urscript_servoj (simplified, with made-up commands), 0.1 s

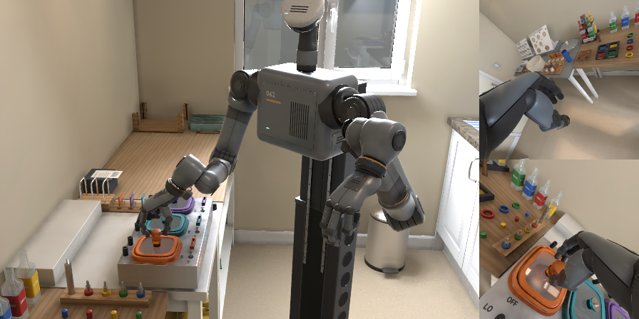R joints 7 16 -35 110 -19 -98 75, 505 -173 1014, 1 0 -100, 75 -66 0, 35, tips 16 21 124, 26 73 125, 6 73 125, -13 40 64. L joints 6 37 29 130 46 -107 7, 455 437 1239, 0 -1 -100, -100 -1 0, 36, tips 17 -20 124, 26 -73 124, 6 -73 124, -13 -40 67. Torso joints 843. Base. Camera 1254 956 1767, -65 -67 -36, -72 69 1
right: servoj([0.1151, 0.2878, -0.6021, 1.9272, -0.3371, -1.7027, 1.3066])
right: rq_move(161)
right: set_thumb([0.016, 0.021, 0.124])
right: set_index([0.026, 0.073, 0.125])
right: set_middle([0.006, 0.073, 0.125])
right: set_ring([-0.013, 0.040, 0.064])
left: servoj([0.1039, 0.6435, 0.5122, 2.2682, 0.8050, -1.8603, 0.1181])
left: rq_move(159)
left: set_thumb([0.017, -0.020, 0.124])
left: set_index([0.026, -0.073, 0.124])
left: set_middle([0.006, -0.073, 0.124])
left: set_ring([-0.013, -0.040, 0.067])
set_torso([0.843])
set_base([0.000, 0.000, 0.0000])

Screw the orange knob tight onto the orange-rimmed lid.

right: servoj([0.0636, 0.4575, -0.5908, 2.0501, -0.1321, -1.4876, 1.0429])
right: rq_move(160)
right: set_index([0.025, 0.073, 0.125])
right: set_ring([-0.013, 0.041, 0.066])
left: servoj([0.1033, 0.6426, 0.5100, 2.2744, 0.8033, -1.8625, 0.1220])
left: rq_move(158)
left: set_thumb([0.016, -0.021, 0.124])
left: set_middle([0.006, -0.074, 0.124])
set_base([0.000, 0.000, 0.0001])
